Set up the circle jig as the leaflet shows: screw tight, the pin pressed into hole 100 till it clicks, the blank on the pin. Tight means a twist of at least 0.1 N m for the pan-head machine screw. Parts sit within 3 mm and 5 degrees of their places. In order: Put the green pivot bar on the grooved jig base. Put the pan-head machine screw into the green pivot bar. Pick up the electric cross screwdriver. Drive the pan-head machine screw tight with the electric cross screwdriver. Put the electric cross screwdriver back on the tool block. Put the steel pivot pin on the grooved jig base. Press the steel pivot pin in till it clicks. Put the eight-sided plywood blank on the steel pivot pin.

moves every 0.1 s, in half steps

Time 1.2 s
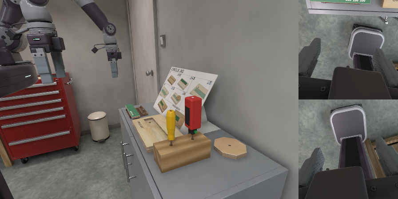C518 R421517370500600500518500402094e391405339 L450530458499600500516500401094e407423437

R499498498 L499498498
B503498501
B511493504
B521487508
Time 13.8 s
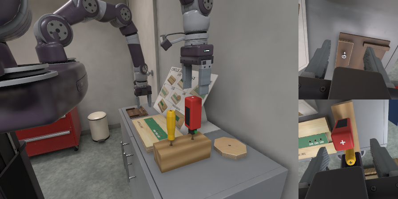C518 R531532363500600500531500405075e491424335 L486581464500600499405500470060e467459445

L489498543
L494498522502502499500
hold
hold
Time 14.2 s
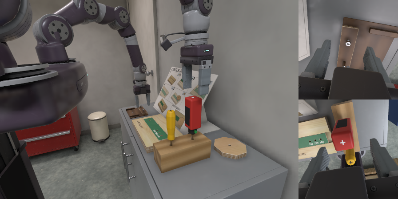C518 R531532363500600500531500405075e491424335 L484581470500600500404500471060e465460448

hold
hold
R498514505 L499510498500498500464
R498530513 L497522499
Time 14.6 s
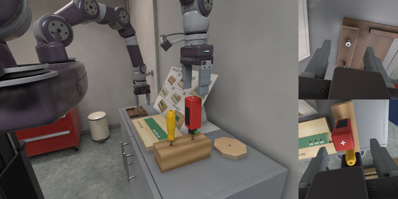C518 R531533363500600500531500405075e492425336 L484582470500600500405500470050e465461449

R499546514499498498500 L497524499500498500500
R498556508 L499518498
R499562503 L499514498
R499562498 L499512498
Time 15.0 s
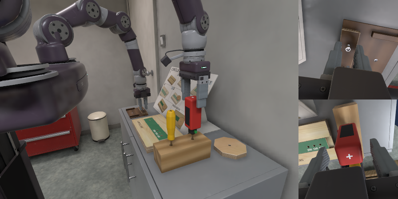C518 R531545366500600499531499405075e496432340 L484587470500600500405500469024e465466449

R498558496 L498508496
R498550496
R500538496 L499498498
R500526496
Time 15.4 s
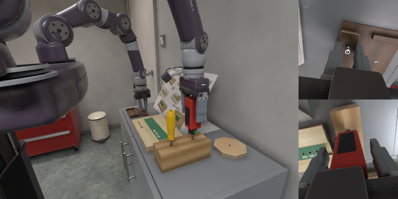C518 R531556366500600499531499405075e500440343 L484588470500600500405500469024e465467449

R498514496500498500500
hold
hold
R499498498
R499498498502500499460 L499498498500498500476
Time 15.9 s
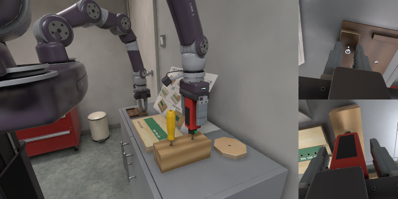C518 R531558365500600499532499405075e500442343 L484588470500600500405500469024e465467449

R499498498500500500460
R499498498500500500460
R499498498500500500460
R499498498500500500490
R499498498502500499490
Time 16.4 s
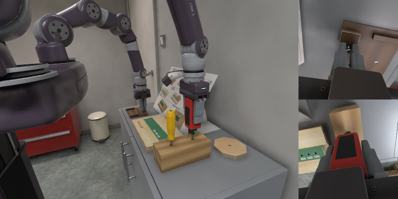C518 R531558366500600499532499405046e500442343 L484588470500600500405500468010e465467450

R498496496502500499490 L498494496
R499478498 L498482496
R499456498 L499466498
R498438496 L500450496
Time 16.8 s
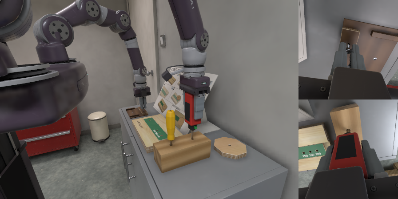C518 R531553366500600499532499405046e499438342 L484584470500600500405500468010e465464449

R498430496 L499440487
R498426496 L506448458
R495428503 L515462428
R482448526 L520482409
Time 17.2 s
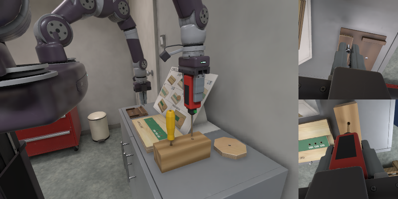C518 R530538367501600500532499405046e494429339 L487574459500600501405501468010e466453443

R470468549500502500500 L522496403
R462486564 L521502402
R459496566 L519502403
R465500556503500501500 L517504406
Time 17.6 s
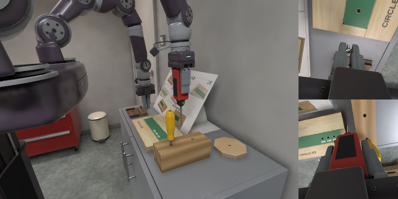C518 R524536378501600499532499405046e488428345 L491575442500600500405500468010e473451431

R474498540 L517502415
R485498518 L513500433
L509500454
L504500475
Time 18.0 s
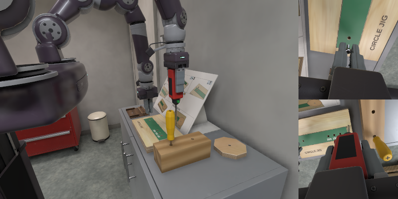C518 R520537384501600500531500405046e487429348 L494575427500600500405500469010e478450421

hold
hold
hold
L499502498
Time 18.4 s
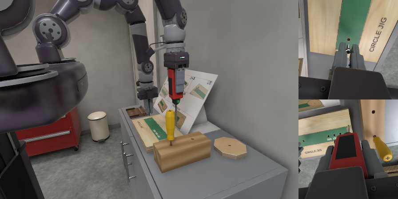C518 R520537384501600500531500405046e487429348 L494575427500600500405500468010e478450420

L498506496
L498508496
L497510499
L497510499
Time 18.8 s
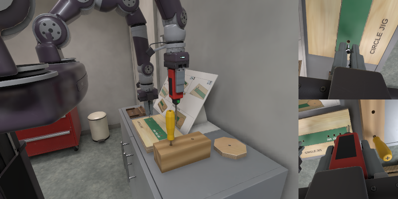C518 R520537384501600500531500405046e487429348 L494578427500600500405500469010e479452420

L496510497
L496510497
L499510498
L499508498
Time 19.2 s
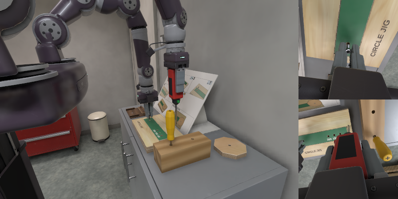C518 R520537384501600500531500405046e487429348 L494580427500600500405500468010e479455421

L499508498
L499510498
L499510498
L499510498
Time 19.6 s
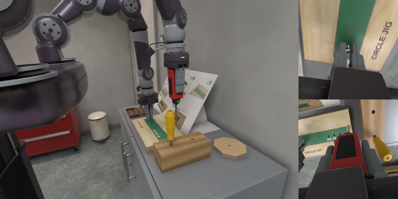C518 R520537384501600500531500405046e487429348 L494583427500600500405500468010e480457421

L497510499
L496510497
L498508496
L499508498
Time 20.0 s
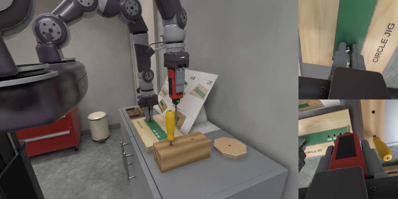C518 R520537384501600500531500405046e487429348 L493585427500600500405500468010e481459421

L499506498
L499498498
hold
hold
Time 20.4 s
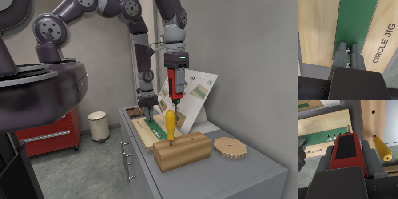C518 R520537384500600500531500405046e487429348 L493585427500600500405500468010e481460421

hold
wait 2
R487500514 L499498498500500500510
R477504533 L499494498
R471506546 L496480500
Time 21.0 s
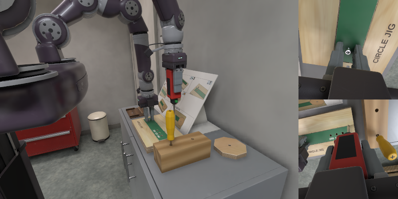C518 R518537387501600500531500405046e486430350 L494585426500600500405500468020e481459421

R469506547 L489466501497500499500
R470506544e491508516 L479472503489500497500e468478517
R472506536e495508516 L471486502481500495500e455494527
R476504536e491514521 L470494500477502492500
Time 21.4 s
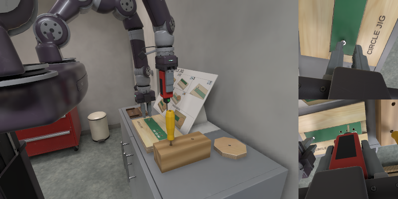C518 R512539397501600500531500405046e483433356 L490580427502600492405500468020e474455424

R475504541 L463496500472502490500
R469506547 L455496502469500490500
R466508551 L454496503466500489500
R466508551 L455500502466500489500
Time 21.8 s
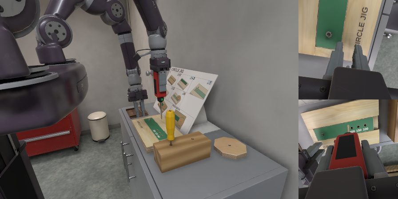C518 R506542407501600499531499405046e480437362 L482580428510595470405500469020e461458433

R466508551 L463508502475500491500
R466508551 L473518501483500494500
R468508550 L485520497
R469508547 L494516497
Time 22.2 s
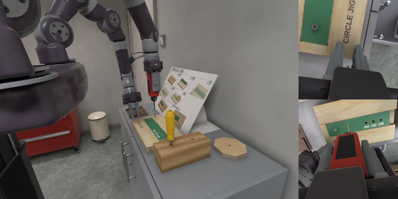C518 R499544419501600499531499405046e476444368 L476583429515589457405500469020e455465440

R472506541 L498514496
R476502531 L499512498
R486500517 L499510498
hold
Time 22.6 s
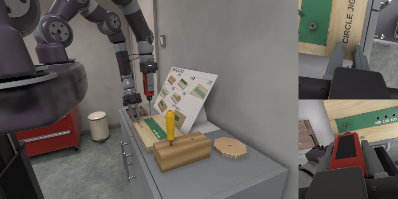C518 R494545426501600500531499405046e473449372 L476584429515589457405500469020e455466440

R500498500
hold
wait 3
R502496499
hold
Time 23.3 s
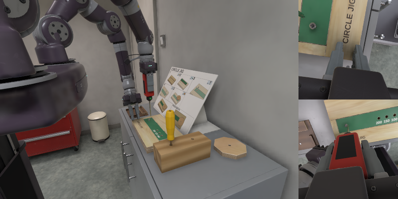C518 R494546426501600500531500405046e473449372 L476584429514589457405500469020e455467440

hold
hold
R496500500
R492506502
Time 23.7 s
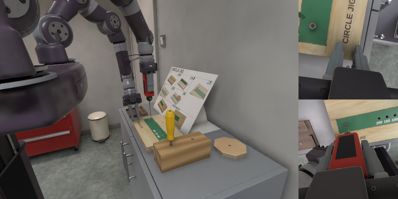C518 R494546426501600500531500405046e473449372 L476584429514589457405500469020e455467440

R490508503
R491508505
R492510502
R496510500
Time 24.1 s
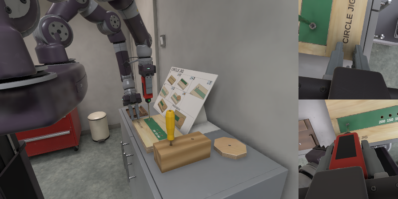C518 R492549427501600500531500405046e472451374 L476584429514589457405500469020e455467440

R497506499
hold
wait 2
R499498498
R500504500
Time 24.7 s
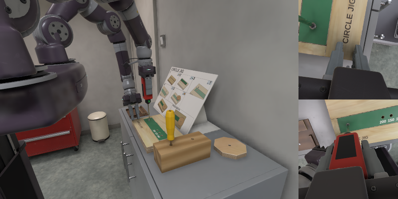C518 R492550427501600500531500405046e472452374 L476584429514589457405500469020e455467440

R502510499
R501512497502500499500
R501512497
hold
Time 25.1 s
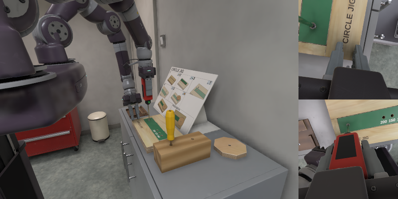C518 R492551427500600500532500405046e473453374 L476584429515589457405500469020e455467440

hold
hold
hold
hold
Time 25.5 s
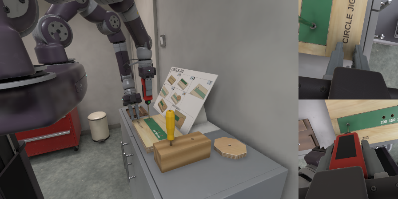C518 R492551427500600500532500405046e473453374 L476584429515589457405500469020e455467440

hold
hold
hold
hold
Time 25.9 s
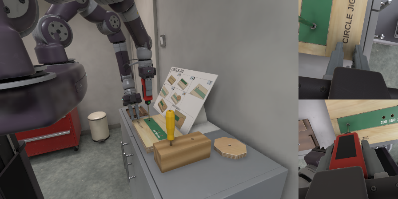C518 R492551427500600500532500405046e473453374 L476584429515589457405500469020e455467440

R502510499
R502512499
hold
hold
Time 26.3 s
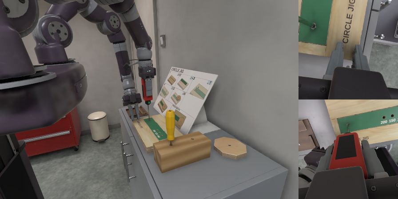C518 R492551427500600500532500405046e473453374 L476584429515589457405500469020e455467440

hold
hold
hold
hold
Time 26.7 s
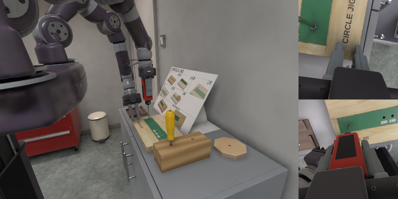C518 R492552427500600500532500405046e473453374 L476584429515589457405500469020e455467440

hold
R501512497
hold
hold
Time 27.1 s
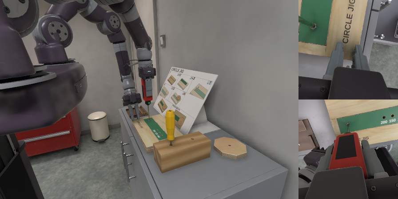C518 R492552427500600500532500405046e473453374 L476584429515589457405500469020e455467440

hold
hold
hold
R502512499
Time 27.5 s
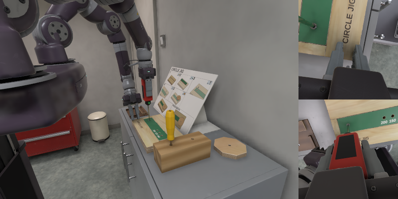C518 R492552427500600500532500405046e473453374 L476584429515589457405500469020e455467440

hold
hold
hold
hold
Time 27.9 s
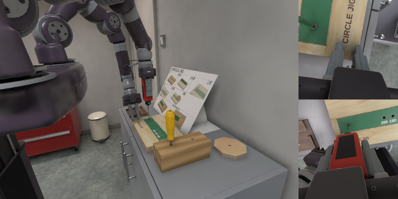C518 R492552427500600500532500405046e473454374 L476584429515589457405500469020e455467440

hold
hold
R502512499
hold
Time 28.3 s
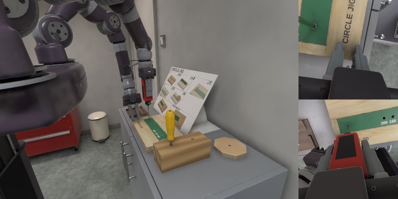C518 R492552427500600500533500405046e473454374 L476584429515589457405500469020e455467440

hold
hold
R501510497
hold
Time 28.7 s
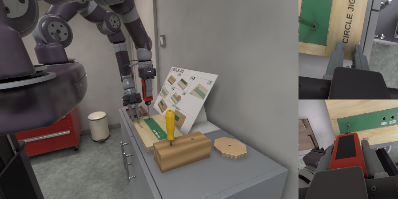C518 R492552427501600500534500406046e473454374 L476584429515589457405500469020e455467440

hold
hold
R499510498500502500500
R499506498500498500500
R499502498
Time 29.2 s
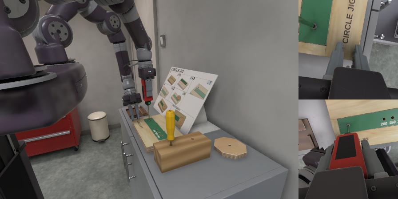C518 R492552427501600500534500406046e473454374 L476584429514589457405500469020e455467440

R501492497
R501472497
R504450491 L499506498
R519448464 L499490498
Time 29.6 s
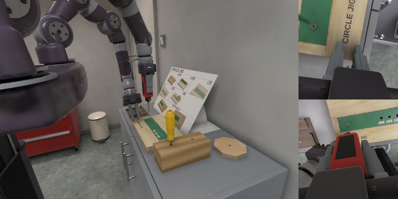C518 R493547427501600501534500406046e472450373 L476584429514589457405500469020e455466440

R538456436 L498474505
R551468415 L501468531508500502500
R556478403 L504474562517500506500
R559484399 L505488584523500508500
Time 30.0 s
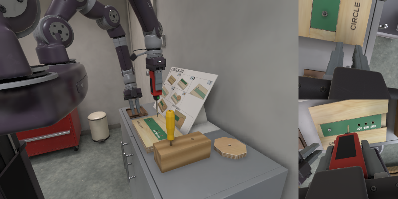C518 R504540408500600501534501406046e478438363 L476579438512593464405500468020e454461441

R558486402 L506500597523500508500
R559488404497502499500 L507504604524500507500
R559490404 L507504604525500509500
R560492401 L505504605525500509500
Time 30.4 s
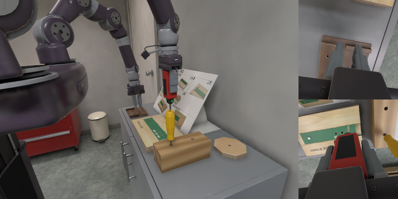C518 R517538388501600501534501406046e485431352 L478580460507598480405500469020e455461446

R559496399 L506504602525500509500
R557500405500502500500 L507502595524500507500
R550504413 L505502584523500508500
R540504432 L502500565519500505500
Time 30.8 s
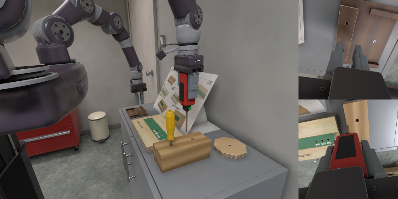C518 R529539370500600501533501406046e492429341 L479581479501600495405500469020e456465451

R528502452 L502500545514500504500
R514500472 L500500525
L499498507504500500500
hold
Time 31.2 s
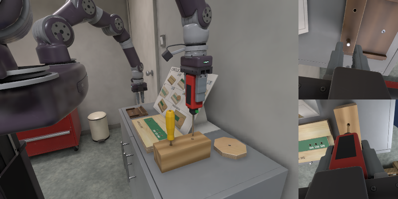C518 R532539365500600501533501406046e494429338 L480581484500600500405500469020e456467452

hold
hold
hold
R498498496
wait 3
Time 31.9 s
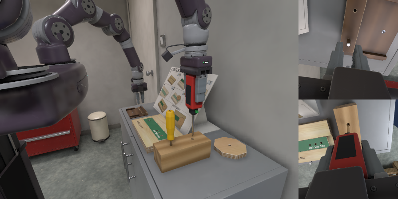C518 R532540365500600501533501406046e494429338 L480581484500600500405500469020e456467451

R498506496 L497510499500500500504
R498514496500502500500 L497522499
R498518496 L497524499
R499520498 L497520499
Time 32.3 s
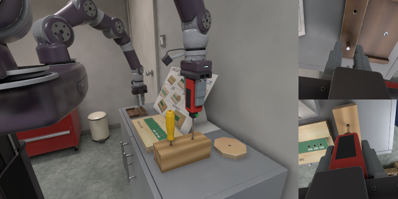C518 R532543365500600501532500405046e495431339 L479586484500600500405500469024e456470452

R499530498 L497516499
R499540498501500497500 L499514498
R498548496
R499550498
